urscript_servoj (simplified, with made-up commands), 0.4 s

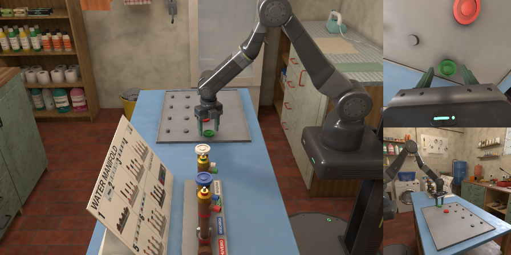R joints 7 50 85 0 45 55, 564 -130 36, 0 0 -100, -89 -46 0, 66. Torso joints 496. Base. Camera 602 1077 791, 2 -85 -52, -100 -1 -3
servoj([0.1264, 0.8735, 1.4869, -0.0024, 0.7829, 0.9667])
rq_move(101)
set_torso([0.496])
set_base([0.000, 0.000, 0.0000])

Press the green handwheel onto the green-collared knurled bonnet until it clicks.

servoj([0.1260, 0.8971, 1.4906, -0.0022, 0.7541, 0.9670])
set_base([0.000, 0.000, -0.0005])
